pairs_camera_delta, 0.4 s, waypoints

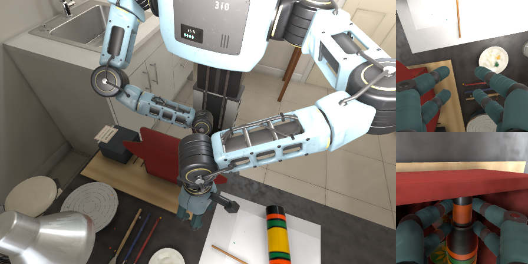R -18 154 830, -15 83 54, -34 47 -81, 18, tips 18 -16 130, 19 18 131, -19 22 131, -19 -22 131. L 0 194 551, 0 67 74, -51 64 -57, 32, tips 19 24 131, 19 -24 131, -19 -24 131, -19 24 132. Base. Camera 785, 4 -64 -76

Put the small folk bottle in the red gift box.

R: position x=+0 y=-5 z=-5 grip=-13 thumb thumb_x=+0 thumb_y=+0 thumb_z=+0 index index_x=+0 index_y=-1 index_z=+0 middle middle_x=+0 middle_y=-1 middle_z=+0 ring ring_x=+0 ring_y=+1 ring_z=+0 | L: rotation rx=+0.0 ry=+0.1 rz=+0.0 grip=+1 thumb thumb_x=+0 thumb_y=+0 thumb_z=+0 index index_x=+0 index_y=-1 index_z=+0 middle middle_x=+0 middle_y=+0 middle_z=+0 ring ring_x=+0 ring_y=+0 ring_z=+0
